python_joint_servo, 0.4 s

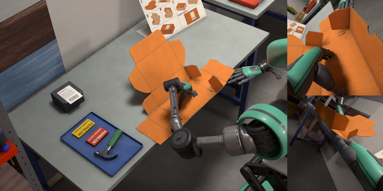R joints 0 39 7 93 104 -64 -81, 458 -284 729, 25 41 -88, 46 75 48, 26, tips 56 104 74, 27 139 102, 4 150 106, -17 145 98, -41 124 84. L joints 68 31 -64 81 83 -60 -38, 564 33 795, 3 -2 -100, -25 97 -3, 96, tips 15 10 122, 21 -106 124, 4 -106 125, -13 -107 122, -28 -103 103. Torso joints 201. Base. Camera -291 1026 2140, 54 -46 -70, -69 -72 -6
right.servo_j([0.007, 0.683, 0.126, 1.619, 1.815, -1.110, -1.410])
right.gripper.move(0.026)
right.move_thumb(0.056, 0.104, 0.074)
right.move_index(0.027, 0.139, 0.102)
right.move_middle(0.004, 0.150, 0.106)
right.move_ring(-0.017, 0.145, 0.098)
right.move_little(-0.041, 0.124, 0.084)
left.servo_j([1.185, 0.536, -1.120, 1.412, 1.452, -1.049, -0.664])
left.gripper.move(0.096)
left.move_thumb(0.015, 0.010, 0.122)
left.move_index(0.021, -0.106, 0.124)
left.move_middle(0.004, -0.106, 0.125)
left.move_ring(-0.013, -0.107, 0.122)
left.move_little(-0.028, -0.103, 0.103)
torso.move(0.201)
base.move(0.000, 0.000, 0.000)

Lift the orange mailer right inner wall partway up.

right.servo_j([0.413, 0.743, -0.070, 1.391, 1.853, -1.421, -1.437])
right.move_thumb(0.055, 0.104, 0.074)
right.move_index(0.027, 0.140, 0.101)
right.move_middle(0.004, 0.153, 0.102)
right.move_ring(-0.017, 0.144, 0.097)
right.move_little(-0.041, 0.125, 0.084)
left.servo_j([1.165, 0.531, -1.126, 1.391, 1.457, -1.038, -0.685])
left.move_thumb(0.017, 0.008, 0.123)
left.move_middle(0.004, -0.107, 0.125)
left.move_little(-0.028, -0.104, 0.103)
